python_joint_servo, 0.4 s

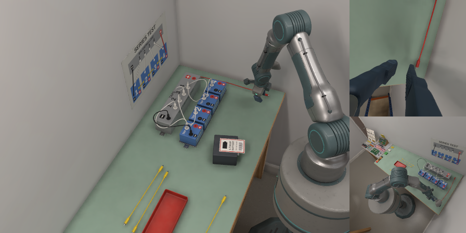R joints 39 53 108 -84 15 -139, 444 -411 77, 6 -37 -93, 2 -93 38, 26. Torso joints 312. Camera -12 893 1447, 41 -52 -75, -83 -56 -7
arm.servo_j([0.676, 0.926, 1.888, -1.467, 0.256, -2.425])
arm.gripper.move(0.026)
torso.move(0.312)

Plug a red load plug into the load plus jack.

arm.servo_j([0.687, 0.997, 1.835, -1.516, 0.250, -2.507])
